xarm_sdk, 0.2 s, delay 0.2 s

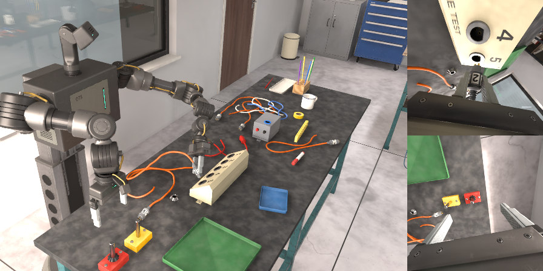R 563 -386 291, 0 0 -100, 0 -100 0, 110. L 569 153 115, 31 -65 -69, 79 -22 57, 26. Base. Camera 1205 -1030 1091, -40 76 -51, 87 48 4
right.set_servo_cartesian([562.8, -386.0, 290.8, 180.0, 0.0, 0.0])
right.set_gripper_position(850)
left.set_servo_cartesian([569.0, 153.3, 114.6, 140.7, 26.4, 54.3])
left.set_gripper_position(204)
base.move(0.0, 0.0, 0.0)

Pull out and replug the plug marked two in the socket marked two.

right.set_servo_cartesian([564.3, -386.2, 289.2, 180.0, 0.0, 0.0])
left.set_servo_cartesian([583.0, 203.3, 178.3, 140.8, 26.7, 54.3])
left.set_gripper_position(0)
